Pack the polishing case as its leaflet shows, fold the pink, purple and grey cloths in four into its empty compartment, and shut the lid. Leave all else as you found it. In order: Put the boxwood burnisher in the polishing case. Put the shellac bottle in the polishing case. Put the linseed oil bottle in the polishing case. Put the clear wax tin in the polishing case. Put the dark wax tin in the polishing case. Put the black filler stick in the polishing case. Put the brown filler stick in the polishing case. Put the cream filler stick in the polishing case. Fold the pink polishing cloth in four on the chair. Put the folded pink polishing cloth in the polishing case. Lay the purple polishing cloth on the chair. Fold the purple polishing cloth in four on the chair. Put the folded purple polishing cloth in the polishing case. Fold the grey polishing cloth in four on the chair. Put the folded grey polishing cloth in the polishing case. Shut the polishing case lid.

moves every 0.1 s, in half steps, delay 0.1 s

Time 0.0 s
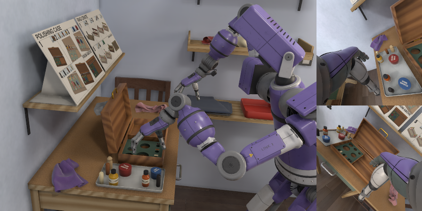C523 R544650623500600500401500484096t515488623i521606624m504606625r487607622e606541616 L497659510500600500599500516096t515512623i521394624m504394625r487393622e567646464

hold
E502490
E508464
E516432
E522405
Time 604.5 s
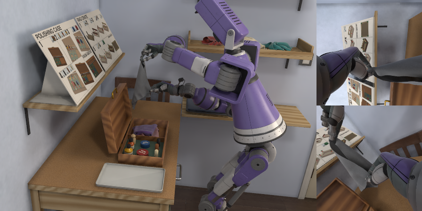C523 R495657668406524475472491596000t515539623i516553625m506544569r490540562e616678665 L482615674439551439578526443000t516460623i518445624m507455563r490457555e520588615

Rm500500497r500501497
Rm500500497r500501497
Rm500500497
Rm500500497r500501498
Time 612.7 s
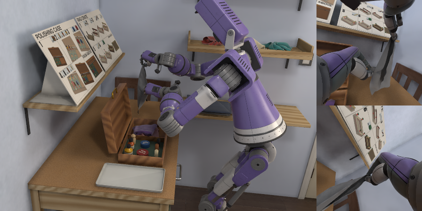C523 R482626692473566570424440527000t515540623i517553625m506545563r490543556e564636701 L492660666472556578591542502000t515462623i516444624m506456569r490459560e520654555

R500496496502500496500 L502500499503498501500t500510501i498491501m500500505r500501506
R498498497502500496500 L502500499504498500500t500504500i499496500
R498498497502500496500 Lt500505500i499495500m500500501
R498498497502500496500 L502502499503498501500t500502500i500498500
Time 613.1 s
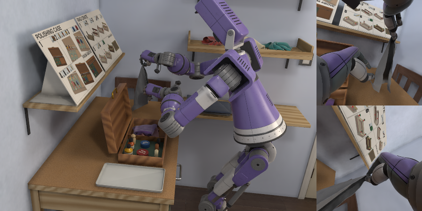C523 R482625691475566571423442526000t515540623i517553625m506545563r490543556e563635700 L492660666471554579591542504009t515471624i515436625m506456574r490460566e521655555

R498496497502500496500 L502502499503498501500t500505500i500495500
R499496494501502494500 L502502496504498500500t500502500i500497500
R499494494505502492500 L511504484507496500500t501503500i500496500
R499494494506500491500 L520508468511496503500e520512471
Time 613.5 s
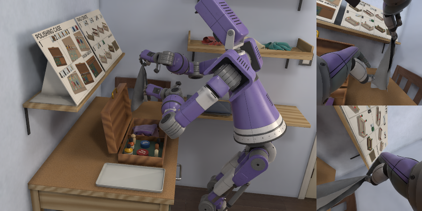C523 R481624690478565573420445525000t515540623i517553625m506545563r490543556e561634699 L493660664470551580590542507015t515474624i515432625m506456574r490460566e523657553

R497494492506500491500 L525510461512496504500t500502500e523512462
R496492493507502489500 L527512460513496501500e528514461
R496492493507502489500 L528512459513494501500e531514462
R497492492507500489500 L527512460514494503500
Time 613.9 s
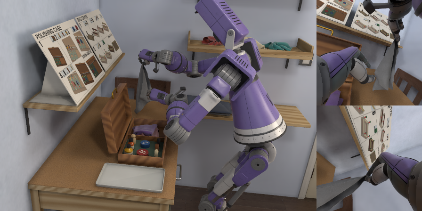C523 R481623689484563576417450523000t515540623i517553625m506545563r490543556e558631697 L499662655466543583589543514017t515476624i515431625m506456574r490460566e528660545

R496492490507500489500 L527512460514496503500
R497492492505502490500 L524512464511496503500
R497494495505502492500 L518508472508496502500
R498496497 L511506484506498501500
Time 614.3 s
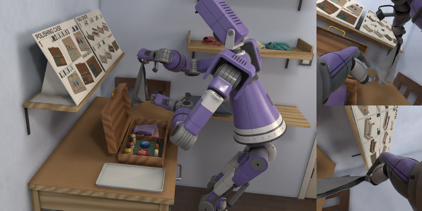C523 R480621687489560579413456522000t515540623i517553625m506545563r490543556e555629695 L504664648462535586588543521017t515476624i515431625m506456574r490460566e535662538

R500498500502500499500 L505502492
R500500500
hold
hold
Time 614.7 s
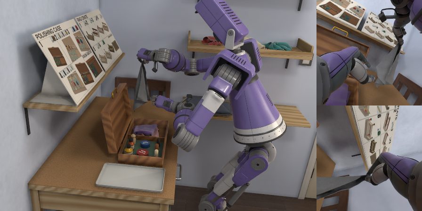C523 R480621687489560579413456522000t515540623i517553625m506545563r490543556e555628695 L504664647462535586588543522017t515476624i515431625m506456574r490460566e535662537

hold
hold
hold
hold
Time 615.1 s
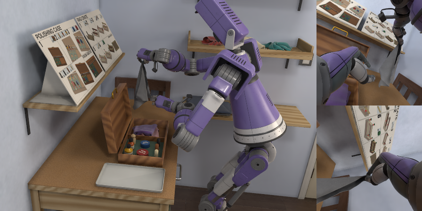C523 R480621687489560579413456522000t515540623i517553625m506545563r490543556e555628695 L504664647462535586588543521017t515476624i515431625m506456574r490460566e535662537

hold
hold
hold
hold
